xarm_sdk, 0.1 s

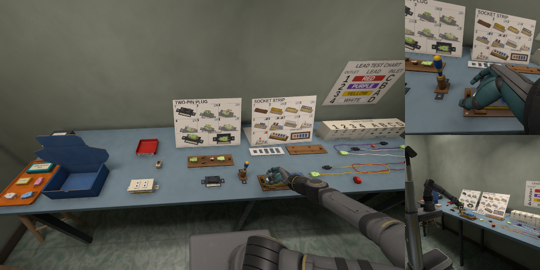R 383 -183 97, 23 53 -81, 92 -40 0, 27, tips 13 12 105, 13 67 105, 5 36 62. Base. Camera 22 153 724, 73 -5 -68, -7 -100 0
arm.set_servo_cartesian([383.1, -182.8, 97.1, 179.8, -35.6, 66.7])
arm.set_gripper_position(282)
arm.move_thumb(13.0, 12.0, 104.8)
arm.move_index(12.8, 66.6, 105.4)
arm.move_middle(5.5, 36.1, 62.4)
base.move(0.0, 0.0, 0.0)

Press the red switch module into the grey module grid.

arm.set_servo_cartesian([383.1, -182.7, 97.1, 179.8, -35.7, 66.8])
arm.set_gripper_position(281)
arm.move_thumb(13.2, 11.7, 104.8)
arm.move_index(12.9, 66.8, 105.4)
arm.move_middle(5.5, 36.1, 62.5)
base.move(0.0, -10.5, 0.0)
